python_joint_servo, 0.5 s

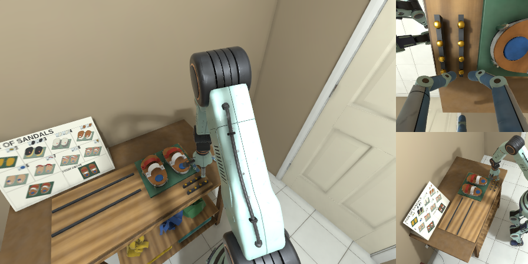R joints 39 28 122 12 25 0, 300 -259 60, 0 0 -100, 66 -76 -1, 81, tips 0 -21 146, 19 11 146, -88 51 135. Torso joints 278. Base. Camera 23 143 737, 46 -61 -65, -80 -60 0
arm.servo_j([0.674, 0.494, 2.126, 0.202, 0.430, 0.002])
arm.gripper.move(0.081)
arm.move_thumb(0.000, -0.021, 0.146)
arm.move_index(0.019, 0.011, 0.146)
arm.move_middle(-0.088, 0.051, 0.135)
torso.move(0.278)
base.move(0.000, 0.000, 0.000)

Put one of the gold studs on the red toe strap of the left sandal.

arm.servo_j([0.673, 0.547, 2.127, 0.229, 0.377, -0.027])
arm.gripper.move(0.080)
arm.move_middle(-0.089, 0.052, 0.135)
